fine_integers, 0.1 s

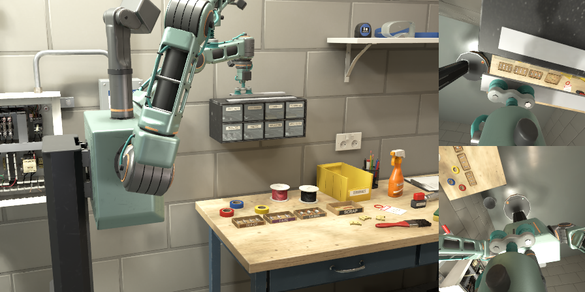R 316 26 1607, 0 0 -100, 0 -100 0, 40. L 601 494 1408, 1 1 -100, 100 0 1, 0. Camera -116 -1303 1641, 32 92 -23, 95 -32 0
31558,2642,160659,-31398,4,6,4000,60113,49447,140790,-22228,-22178,-159,0

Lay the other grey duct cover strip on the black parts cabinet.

31593,2773,160649,-31412,2,16,4000,60082,55182,140588,-22236,-22172,-183,0
